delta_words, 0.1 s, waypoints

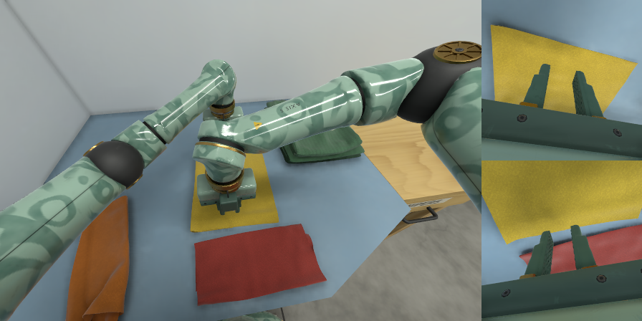R -27 399 197, 1 100 1, 99 -1 16, 25. L -49 400 424, 1 100 -1, 99 0 15, 32. Base. Head 0 49. Camera 1289, 0 75 66, 100 0 0

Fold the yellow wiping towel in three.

R right 7 down 9 tipright 1 open 9 L right 8 down 10 away 2 tipaway 0 open 3 B500500500 E501500
